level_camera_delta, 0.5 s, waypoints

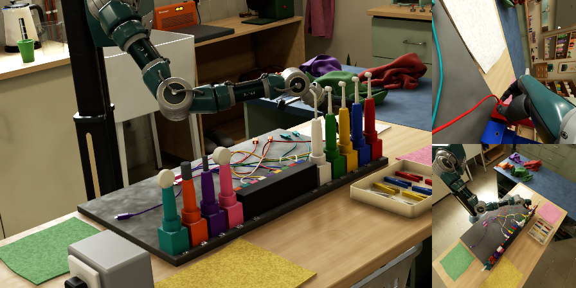R 316 647 1762, 41 81 -42, 72 -1 69, 2, tips 16 35 124, 16 58 125, 6 45 63, -10 43 55, -22 42 50. Base. Camera 710, -3 34 94, 100 8 0

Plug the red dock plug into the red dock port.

R499500501500501500498t501510497i501490497m500500500r500500500l500500500 B500500500
